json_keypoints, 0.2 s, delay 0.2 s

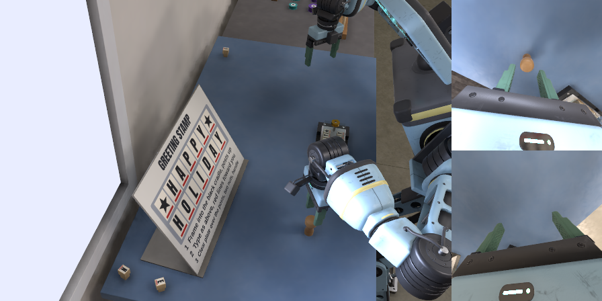R 404 -297 132, 0 1 -100, -73 -69 -1, 100. L 365 345 85, 0 -1 -100, 42 -91 1, 46. Base. Camera 441 1144 1033, 14 -71 -69, -98 -21 2
{"right": {"points": [404.1, -297.7, 251.9, 447.7, -255.5, 132.3, 360.6, -337.6, 131.5]}, "left": {"points": [365.3, 346.8, 205.4, 378.9, 315.1, 85.7, 351.1, 375.2, 85.0]}, "base": [0.0, 0.0, 0.000]}

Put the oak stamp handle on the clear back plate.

{"right": {"points": [404.4, -297.6, 251.6, 447.9, -255.6, 131.9, 360.7, -337.7, 131.3]}, "left": {"points": [368.8, 346.8, 175.6, 382.3, 315.1, 56.0, 354.5, 375.3, 55.3]}, "base": [0.0, -0.2, 0.000]}
